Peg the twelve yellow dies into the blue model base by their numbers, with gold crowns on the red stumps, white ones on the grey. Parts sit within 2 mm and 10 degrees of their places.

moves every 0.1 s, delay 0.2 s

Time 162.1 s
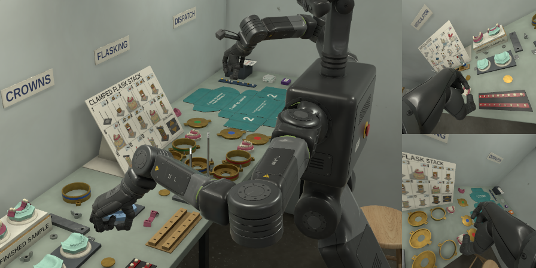C525 R526657694486599496476500597027t516518606i516576608m506543575r490540566l478539560e608618709 L448688512500600500600500497004t517467606i518439608m506457574r490460566l478461560e525634452

R535536562501522504500
R535536561501523503500
R535536562501523503500
R534535562501522503500
R534535561501519503500
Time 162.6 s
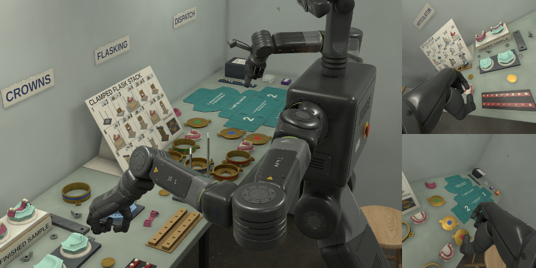C525 R544675725480598503514500599027t516518606i516576608m506543575r490540566l478539560e628629707 L447687510501600499600499498004t517467606i518439608m506457574r490460566l478461560e526635452

R534535561502517503500
R534535560502514502500
R531532556501510502500
R526527549501506501500
R520521539
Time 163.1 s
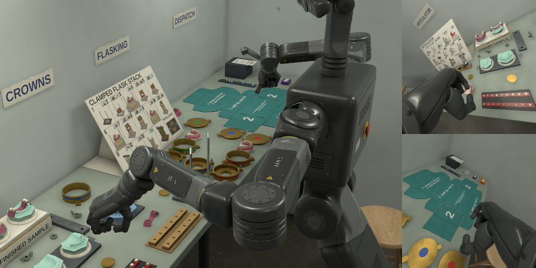C525 R561693755478597511544500590027t516518606i516576608m506543575r490540566l478539560e635633704 L447687510501600499600499497004t517467606i518439608m506457574r490460566l478461560e525635452

R512514526
R506508516
R501503507
hold
hold
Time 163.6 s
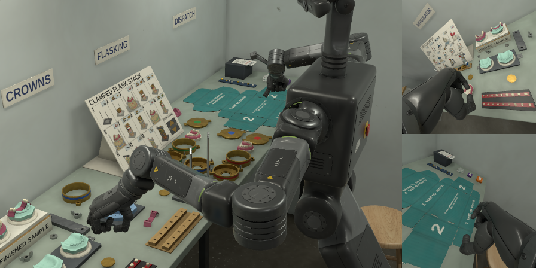C525 R571703772478597512549500587027t516518606i516576608m506543575r490540566l478539560e634633705 L447687510501600499600499497004t517467606i518439608m506457574r490460566l478461560e525635452

hold
hold
L498500500
R497499500 L497500500
hold
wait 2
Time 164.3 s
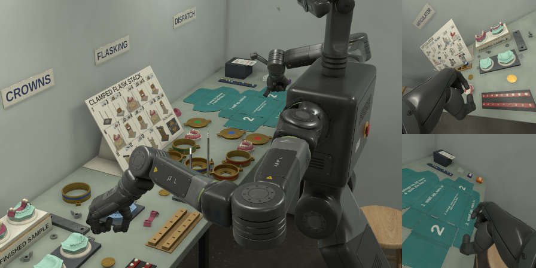C525 R571703773478597513549500587027t516518606i516576608m506543575r490540566l478539560e634633705 L447687510501600499600499497004t517467606i518439608m506457574r490460566l478461560e525635452

hold
B501496500
B505486501
B509473501
B513461502
B516451502
